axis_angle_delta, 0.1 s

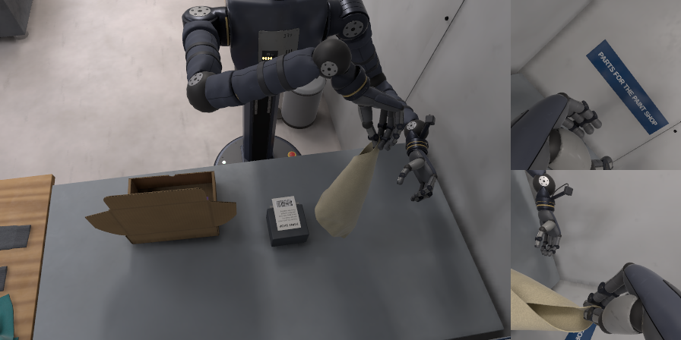R 584 132 536, 66 9 -74, -20 98 -6, 0, tips 18 43 125, 24 53 127, 7 45 125, -13 47 122, -27 49 109. L 580 313 265, 57 -82 0, -82 -57 0, 40, tips 15 -19 124, 21 -74 125, 4 -74 126, -12 -75 121, -27 -76 110. Base. Camera 986 -214 1196, -49 9 -87, 14 99 3

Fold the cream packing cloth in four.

right position: 0.0 0.0 0.0; rotation: -0.38 -0.52 0.76 0.1; thumb: 0.2 3.4 -1.8; index: -0.5 -2.1 -1.0; middle: -0.3 -0.8 -0.5; ring: 0.0 0.0 0.0; little: -0.1 0.0 0.0
left position: 0.0 0.0 0.0; gripper: 4.0; thumb: 0.0 0.0 0.0; index: 0.0 0.0 0.0; middle: 0.0 0.0 0.0; ring: 0.0 0.0 0.0; little: 0.0 0.0 0.0
base: 0.0 0.0 0.0
